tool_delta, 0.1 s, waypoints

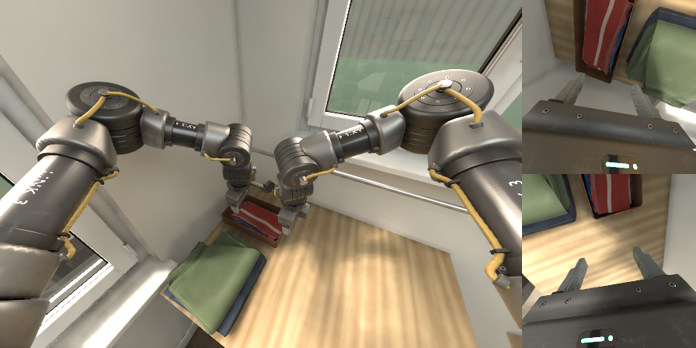R 105 486 356, 12 97 22, 47 -25 85, 82. L -67 480 439, -3 95 31, -47 26 -85, 82. Base. Head 3 39. Camera 745, 0 63 78, 100 0 0

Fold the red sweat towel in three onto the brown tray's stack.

R459494478503499499510 L527511471496500502510 B500500500 E499500
